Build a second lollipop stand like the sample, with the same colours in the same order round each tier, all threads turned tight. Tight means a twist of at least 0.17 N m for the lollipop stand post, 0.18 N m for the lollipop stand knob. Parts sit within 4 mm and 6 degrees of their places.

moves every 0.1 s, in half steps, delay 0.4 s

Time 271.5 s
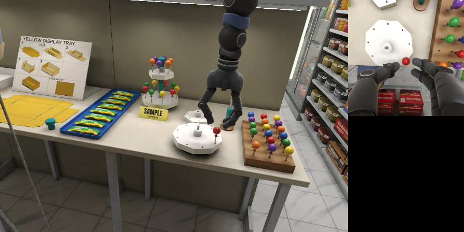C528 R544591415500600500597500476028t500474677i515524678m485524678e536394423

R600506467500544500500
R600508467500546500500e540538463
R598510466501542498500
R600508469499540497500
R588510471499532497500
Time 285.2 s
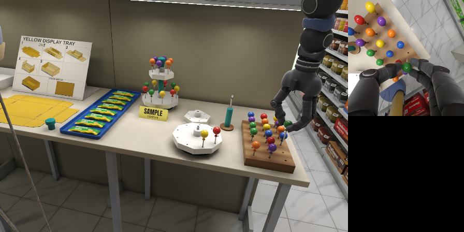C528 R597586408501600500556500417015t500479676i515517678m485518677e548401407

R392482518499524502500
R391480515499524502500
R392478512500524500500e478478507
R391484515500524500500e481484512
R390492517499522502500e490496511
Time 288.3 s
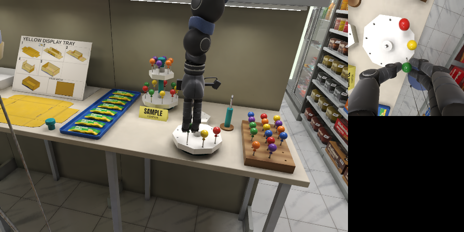C528 R519596412500600500503500400015t500479676i515517678m485518677e545402414

R499508497
R499508497
R497508497
R497506497
R498506495
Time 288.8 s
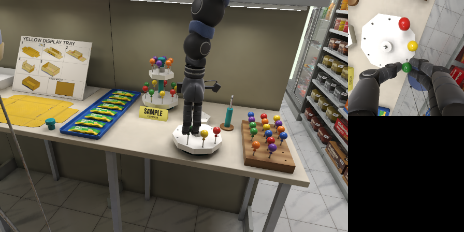C528 R519599412500600499503499400015t500479676i515517678m485518677e547406414

R499504496
hold
R499500497
hold
hold
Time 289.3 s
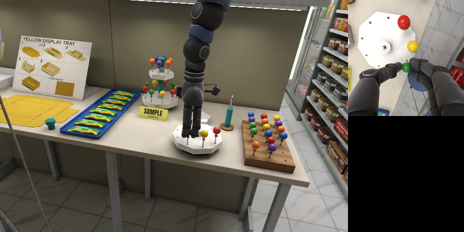C528 R519601412500600500503500400015t500479676i515517678m485518677e548408413

hold
hold
hold
hold
hold
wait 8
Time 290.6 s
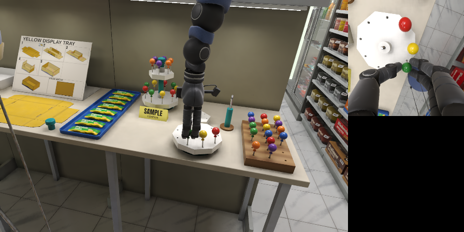C528 R519602412500600500503500400016t500479676i515518678m485518678e548409413

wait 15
Rt500509497i500492497m500494498
Rt500503499i500497499m500498500
R499498497t500499500i500501500m500501500
Rt500498500i500502500m500502500
Rt500497500i500503500m500503500
Rt500497500i500503500m500503500
Ri500504500m500503500
Ri500504500m500503500
hold
Rm500502500
R497494497t500499500
R497480497t500499501
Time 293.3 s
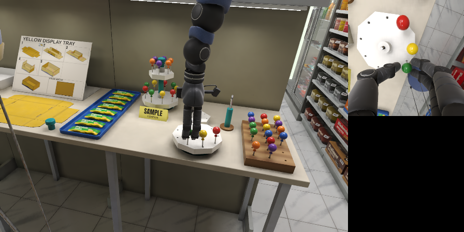C528 R519602412500600499503499400024t500475676i515522678m485522678e548409413

R499464497
R501448498e474450508
R507442498e468440508
R526450498500492500500e472448501
R552468497500480500500e482464496
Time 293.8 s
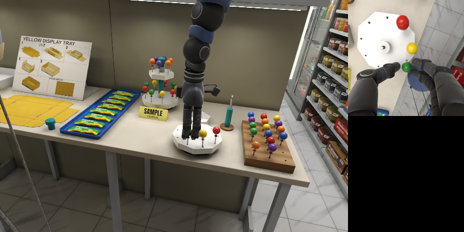C528 R519601412500600499503499400028t500474676i515525678m485524678e548407413

R579484498500464500500e493482496
R598496498500450500500e498496499
R604498498500440500500e498504506
R602498499500438500500e500508506
R596498499503438499500e504516508
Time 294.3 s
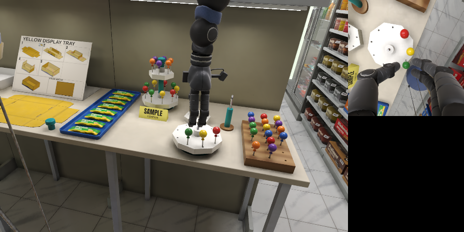C528 R525589412500600500509500400028t500474677i515525678m485525678e540393414

R592502498503438499500
R594508496501436498500
R598512498501436498500
R602512497501438498500e517544512
R604508498501442498500e517546512
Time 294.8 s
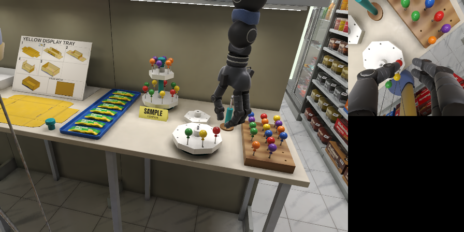C528 R551589412499600500558500418028t500474677i515525678m485525678e539392415

R590512497501456498500e522548503
R571518497503472499500e527552495
R543524498503486499500e527548490
R518526498
R504518499
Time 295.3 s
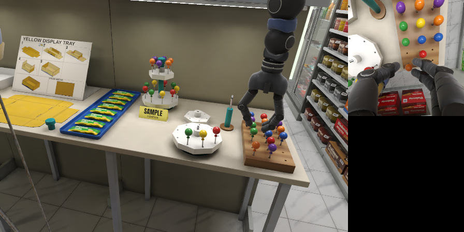C528 R578592412500600499593500463028t500474677i515525678m485525678e541400419

R501508498
hold
hold
hold
R499506496
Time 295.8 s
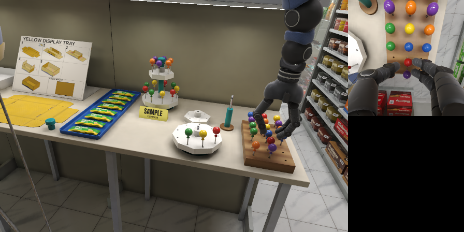C528 R589598412499600500597501476028t500474677i515525678m485525678e546409417

R502516494
R502522494
R499522496
R497522497
R498518499t500505500i500496500m500496500
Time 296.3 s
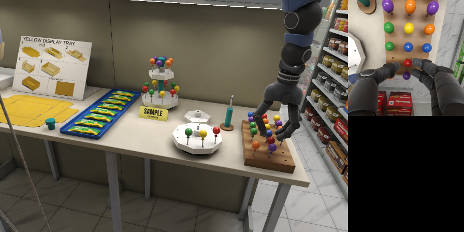C528 R589600412500600500597500476028t500474677i515525678m485525678e546410417

R498510499t500506500i500495500
R499504497t500506500i500495500m500496500
Rt500504500i500495500m500496500
Rt500501499i500499499m500499500
Rt500506498i500497499m500498499
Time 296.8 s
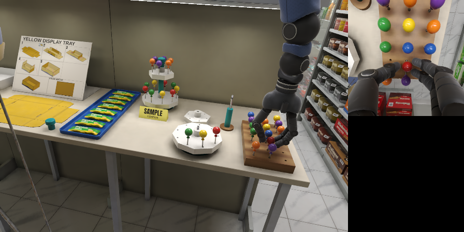C528 R590607412500600500597500476022t500478677i515522678m485522678e550416415

Rt500511496i500493498m500494498
R499494497t500514495i500490497m500492497
R499478497m500492497
R499460497i500490496m500491497
R497444497
R492438499
R475440504498496499500
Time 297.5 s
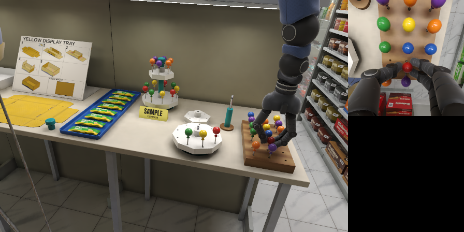C528 R590607412500600500597500476016t500481677i515519678m485519678e550416415

R456446512500494500500
R429458522500490500500e467468527
R409468526500486500500e462470536
R399470529499482502500e457470540
R399468531499478502500e457470534
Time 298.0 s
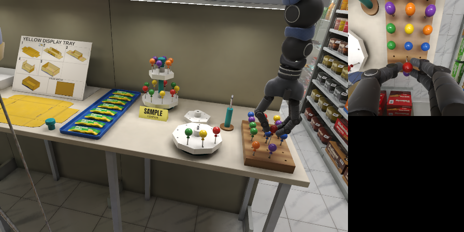C528 R587593413501600500597499478015t500481676i515519678m485519677e542402419

R397468528500478500500e455468531
R395468523500478500500e455470531
R394472519499476502500e457476532
R392480513499476502500e460484531
R391492505499476502500e473494523
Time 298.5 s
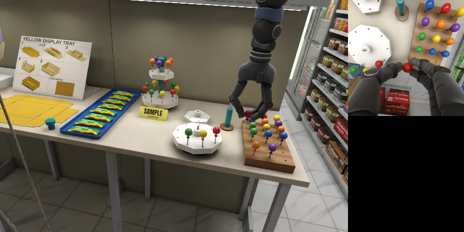C528 R565585419501600500600499491015t500481676i515519678m485519677e531393427

R390504494499478502500e506500494
R393514486499480502500e520514490
R396526481499482502500e516534510
R414540481500486500500e514554526
R432548483502490501500e523566527
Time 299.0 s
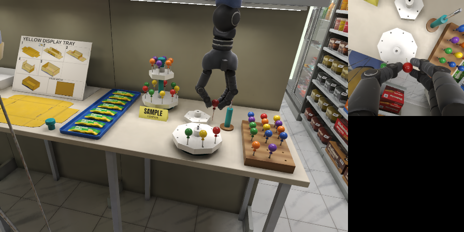C528 R537580424501600500599499513015t500481676i515519678m485519677e519385435

R458544488e526560517
R481530493e521544505
R494518494e517524500
R498506495500500500500e509514499
R499500497
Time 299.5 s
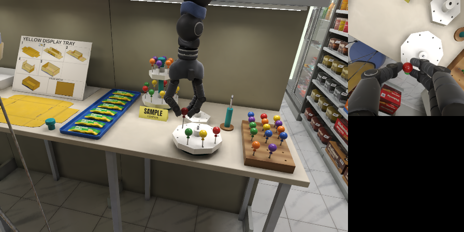C528 R513589421501600500596499527015t500481676i515519678m485519677e522394439

R498500499
hold
hold
hold
R499498497
